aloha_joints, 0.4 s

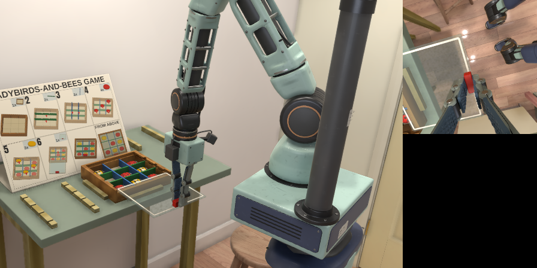R joints -20 30 -14 140 34 12 75, 333 38 61, 1 0 -100, -98 18 -1, 14. Torso joints 405. Camera -354 959 731, 52 -76 -38, -80 -59 8
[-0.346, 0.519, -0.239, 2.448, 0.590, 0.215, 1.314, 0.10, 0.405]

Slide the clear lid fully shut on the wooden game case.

[-0.351, 0.528, -0.253, 2.422, 0.584, 0.231, 1.319, 0.00, 0.405]
